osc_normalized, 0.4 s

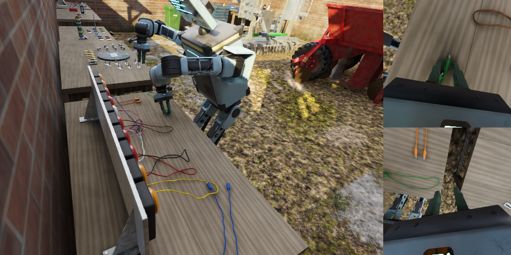R 385 -323 226, 8 2 -100, 42 -91 1, 32. L 342 44 16, -5 55 -83, 100 9 -1, 28. Base. Camera 786 1077 686, -43 -70 -57, -88 47 9

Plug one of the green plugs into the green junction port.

[0.000, 0.000, 0.000, 0.000, 0.000, 0.000, 0.42, 0.000, -0.005, 0.002, 0.000, 0.000, 0.000, 1.00, 0.000, 0.000, 0.000]
